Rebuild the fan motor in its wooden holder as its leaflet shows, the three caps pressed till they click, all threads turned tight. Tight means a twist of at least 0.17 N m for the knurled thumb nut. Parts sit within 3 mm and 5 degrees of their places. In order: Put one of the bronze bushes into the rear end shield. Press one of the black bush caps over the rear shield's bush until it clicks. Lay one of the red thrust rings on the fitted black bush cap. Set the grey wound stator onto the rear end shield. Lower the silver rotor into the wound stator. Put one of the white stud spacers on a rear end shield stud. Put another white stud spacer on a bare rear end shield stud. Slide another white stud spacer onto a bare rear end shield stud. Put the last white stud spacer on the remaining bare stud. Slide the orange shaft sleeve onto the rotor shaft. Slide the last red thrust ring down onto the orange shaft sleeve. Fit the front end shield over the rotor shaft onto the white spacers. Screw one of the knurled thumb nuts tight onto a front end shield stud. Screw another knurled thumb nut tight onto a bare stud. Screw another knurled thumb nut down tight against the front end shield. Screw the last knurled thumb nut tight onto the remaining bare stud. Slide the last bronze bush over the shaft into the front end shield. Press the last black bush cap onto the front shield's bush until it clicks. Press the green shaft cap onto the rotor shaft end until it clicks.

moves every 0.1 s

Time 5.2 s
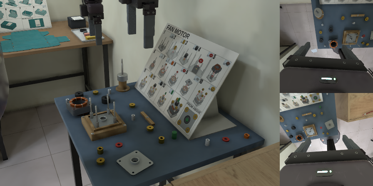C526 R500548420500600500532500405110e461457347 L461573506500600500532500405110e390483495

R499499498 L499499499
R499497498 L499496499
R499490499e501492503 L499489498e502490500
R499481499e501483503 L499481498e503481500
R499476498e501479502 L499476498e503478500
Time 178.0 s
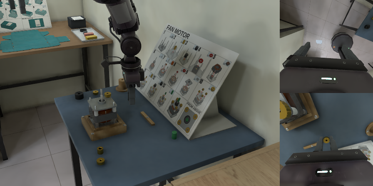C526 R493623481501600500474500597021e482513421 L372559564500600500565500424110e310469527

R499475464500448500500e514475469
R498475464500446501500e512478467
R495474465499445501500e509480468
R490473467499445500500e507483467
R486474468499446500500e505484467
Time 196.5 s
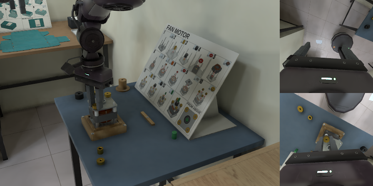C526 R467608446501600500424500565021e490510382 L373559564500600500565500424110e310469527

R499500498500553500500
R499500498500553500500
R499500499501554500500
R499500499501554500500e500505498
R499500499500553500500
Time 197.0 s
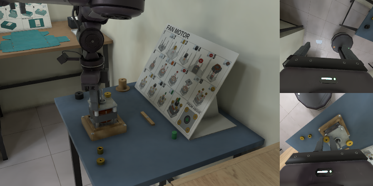C526 R467608446501600500516500599021e490513381 L372559564500600500565500424110e310469527

R500500498500553501500
R500500498500553501500e500497502
R500500498500554500500
R500500498500554500500e500501501
R500500498500553500500
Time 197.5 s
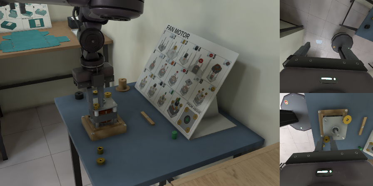C526 R467608446500600500592500538021e490514380 L372559564500600500565500424110e310469527

R499500499500553500500e500500504
R499500499500554500500e501496503
R499500498500554500500
R500500498500553500500
R500500498500549500510e500504499
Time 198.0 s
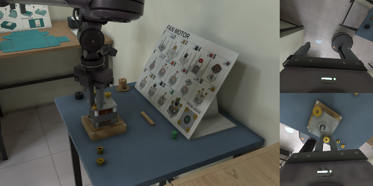C526 R467608446500600500581500441021e490515380 L372559564500600500565500424110e310469527

R500500498500531500506
R500500498500511500500
hold
hold
hold
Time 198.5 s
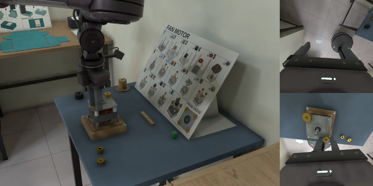C526 R467608445500600500562500421027e490515380 L372559564500600500565500424110e310469527

hold
R499499500
hold
hold
hold
R500500498500477500500
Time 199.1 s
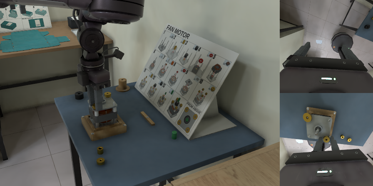C526 R467608446500600500565500424027e490515380 L372559564500600500565500424110e310469527

R500500498500455500500
R500499499500448500500e501493503
R500499500500447500500
R499499499500446500500
R499500499500446500500e501493503
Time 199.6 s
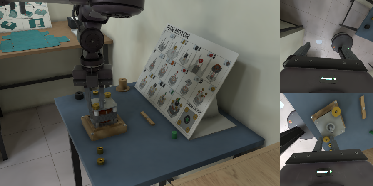C526 R467608445500600500599500515027e490513381 L372559564500600500565500424110e310469527

R500500499500446500500
R500499499500447500500
R500499498500447500500e500492503
R500500498500447500500
R500499499500446500500
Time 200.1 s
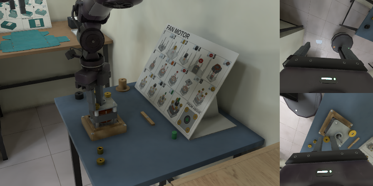C526 R467608445500600500539500592027e490509383 L372559564500600500565500424110e310469527

R499499499500446500500e500493505
R499500499500447500500
R500500499500447500500
R500500499500446500500e500491504
R500499499500446500500
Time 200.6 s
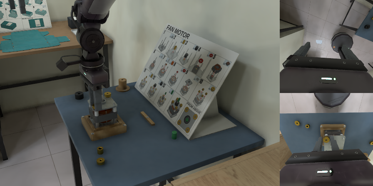C526 R467608446501600500442501581027e490505385 L372559564500600500565500424110e310469527

R500499499500447500500
R499500499500447501500e500491503
R499499499500447500500
R500499498500447500500e500500500
R500500498500446500500
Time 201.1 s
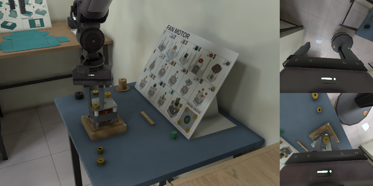C526 R467608445500600500400500493027e490501386 L372560564500600500565500424110e310469527

R500500498500447500500
R500499499500447500500e500500502
R500499499500446500500
R500500499500447500500
R499500499500450500500
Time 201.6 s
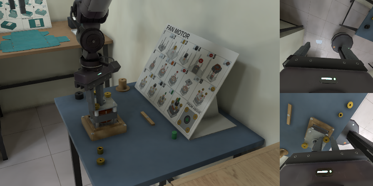C526 R467608445501600500453500412027e490500387 L372559564500600500565500424110e310469527

R499499499500469500500
R500499499500490500500
R500500499
R500500498500500500473
hold
hold
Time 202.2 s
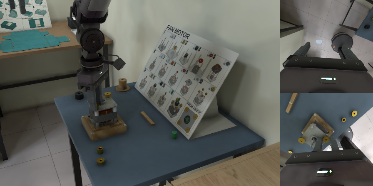C526 R467608445500600500470500405027e490499387 L372559564500600500565500424110e310469527

hold
hold
hold
R499500499500504500500
R499500499500523500500
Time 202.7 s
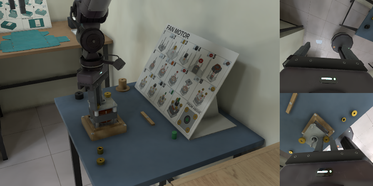C526 R467608446501600500468500405021e490499387 L372559564500600500565500424110e310469527

R499500499500543500500
R499500499500551500500
R499500499501553500500
R499500499501554500500
R500500499501553500500e500507498
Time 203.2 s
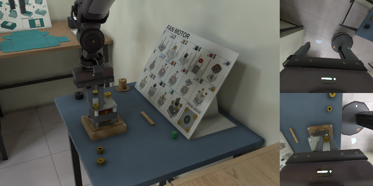C526 R467608446500600500405500469021e490505385 L373559564500600500565500424110e310469527

R500500499501553500500
R500500499500554500500
R500500499500554500500
R499500499501553500500e500505499
R499500499501553500500
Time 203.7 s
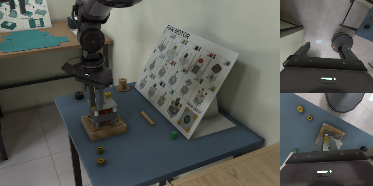C526 R467608446500600500418500557021e490508383 L372559564500600500565500424110e310469527

R499500499500554500500
R500500498500554500500
R500500498500553500500e500505499
R500500498500553500500
R500500499500553500500
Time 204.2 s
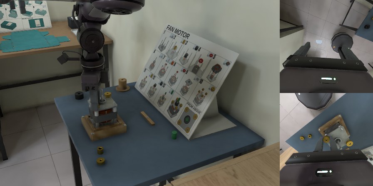C526 R467608446500600500515500599021e490512382 L372559564500600500565500424110e310469527

R500500499500554500500
R500500499501554500500e500504498
R500500499501554500500
R499500499500553500500e501498501
R500500499500553500500
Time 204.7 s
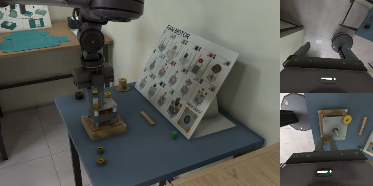C526 R467608446500600500592500538021e490514381 L372559564500600500565500424110e310469527

R500500498500553500500e500500501
R500500498500554500500
R500500499500554500500e500500503
R500500499500553500500e501496503
R500500499500549500510
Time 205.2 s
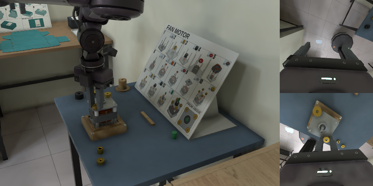C526 R467608446500600500581500441021e490513381 L372559564500600500565500424110e310469527

R500500498500531500506
hold
hold
hold
R499499499
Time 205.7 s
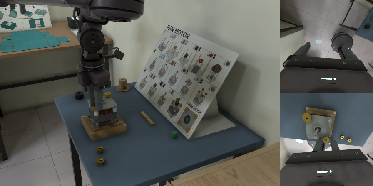C526 R467609445500600500562500421027e490514380 L372559564500600500565500424110e310469527

hold
hold
hold
R500500499500478500500
R500500499500455500500e501495502
R500499499500447500500
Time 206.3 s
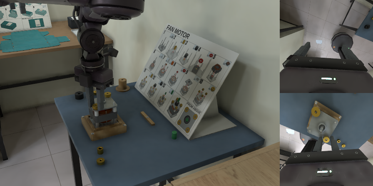C526 R467609446500600500589500455027e490513381 L372559564500600500565500424110e310469527

R499499499500447500500e501492504
R499500499500447500500
R500499499500446500500
R500499498500446500500e501493503
R500500498500447500500
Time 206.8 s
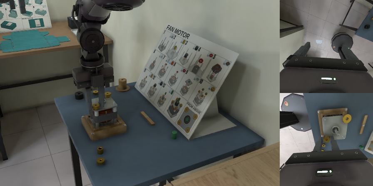C526 R467608445500600500585500553027e490510382 L372559564500600500565500424110e310469527

R500500499501447500500e500492504
R500500499500446500500
R500499499500446500500
R500499499500447500500e500492504
R499499499500447500500
